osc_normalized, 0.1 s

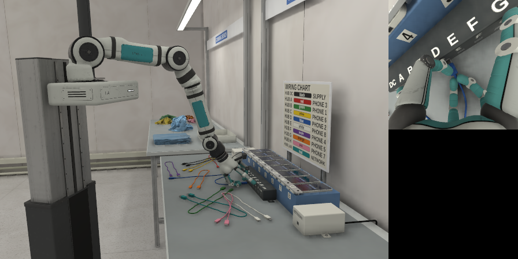R 577 411 866, 54 25 -80, -73 -33 -60, 16, tips 0 -14 133, 111 -35 131, 8 14 134, -9 14 134, -113 -36 129. Base. Camera 787 -1092 1366, -28 95 -16, 96 28 -3

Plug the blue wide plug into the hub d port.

[0.000, 0.000, 0.000, 0.000, 0.000, 0.000, 0.85, 0.000, 0.000, 0.000, 0.006, -0.004, -0.005, 0.003, -0.011, -0.006, 0.000, 0.000, 0.000, 0.000, 0.000, 0.000, 0.000, 0.000, 0.000]
